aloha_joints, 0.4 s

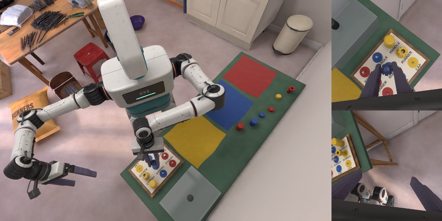R joints 111 86 -87 101 -67 95 -153, 410 -396 910, 19 35 -92, -6 -93 -37, 128. L joints 110 6 -90 95 -89 85 -104, 450 -69 882, 33 -8 -94, -25 -97 -1, 29. Torso joints 186. Base. Camera 624 16 1702, -45 6 -89, 32 94 -10
[1.924, 0.098, -1.575, 1.656, -1.557, 1.488, -1.821, 0.22, 1.942, 1.493, -1.525, 1.768, -1.173, 1.663, -2.671, 1.00, 0.186, 0.000, 0.000, 0.000]

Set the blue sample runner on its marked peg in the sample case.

[1.894, 0.094, -1.601, 1.676, -1.592, 1.457, -1.805, 0.17, 1.942, 1.494, -1.525, 1.768, -1.172, 1.662, -2.672, 1.00, 0.186, 0.000, 0.000, 0.000]
